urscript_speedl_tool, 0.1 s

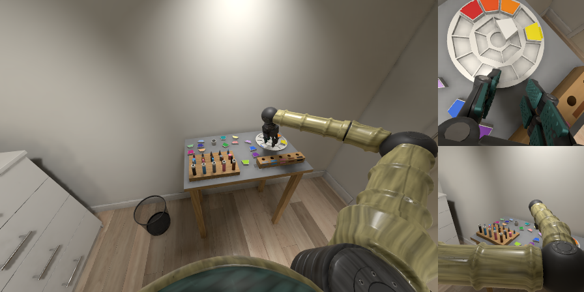R 327 578 759, 28 93 24, 65 0 -76, 44. Camera 668, -1 63 78, 100 2 0

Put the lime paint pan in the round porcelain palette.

speedl(in_tool([-0.274, -0.002, -0.114, -0.42, -0.01, 0.84]), a=5)
rq_move(155)
